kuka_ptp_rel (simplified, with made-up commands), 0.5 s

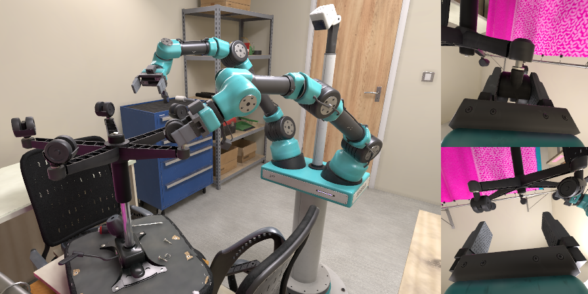R joints 10 19 70 34 46 -64, 709 -421 1279, 77 45 -45, -50 86 1, 94. L joints -21 58 34 3 37 -26, 917 -6 1214, 71 -51 -49, 58 81 1, 48. Camera 1364 525 1415, -71 -62 -32, -65 76 0

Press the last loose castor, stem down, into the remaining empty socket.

L: PTP_REL {A1 -0.23, A2 -3.16, A3 8.11, A4 0.13, A5 -4.96, A6 -0.13}
L: GRIP(37.8)
